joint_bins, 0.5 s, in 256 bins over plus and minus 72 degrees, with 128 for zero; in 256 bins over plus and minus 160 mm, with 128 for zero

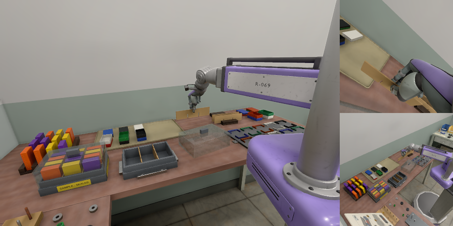R joints -32 91 15 -13 -56 22, 574 309 159, 1 0 -100, 97 25 1, 0, tips 15 39 122, 24 54 121, 6 55 123, -9 30 70, -18 31 62. Torso joints 697. Base. Camera -283 418 441, 95 2 -33, 1 -100 -5

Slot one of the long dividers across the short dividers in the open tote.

103 128 124 114 121 153 1 128 128 128 128 128 128 128 128 128 128 128 128 128 128 128 128 128 128 128
